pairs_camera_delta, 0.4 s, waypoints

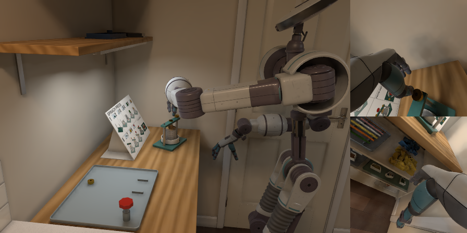R 333 272 1768, 7 93 36, -97 -2 23, 119, tips 21 -14 152, 30 130 154, 6 130 155. L -12 -34 1738, -7 90 44, 27 44 -86, 39, tips 17 -29 153, 30 -88 154, 5 -88 154. Base. Camera 1555, 3 -95 -31

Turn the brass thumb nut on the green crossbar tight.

R: position x=+1 y=+0 z=+0 rotation rx=-0.1 ry=+0.0 rz=+0.1 thumb thumb_x=+0 thumb_y=+0 thumb_z=+0 index index_x=+0 index_y=+0 index_z=+0 middle middle_x=+0 middle_y=+0 middle_z=+0 | L: position x=+31 y=+3 z=-6 rotation rx=+0.1 ry=-0.3 rz=+0.0 grip=-1 thumb thumb_x=+7 thumb_y=-1 thumb_z=+0 middle middle_x=+0 middle_y=+1 middle_z=+0 | base forward=+0 left=+0 turn_left=+0.0
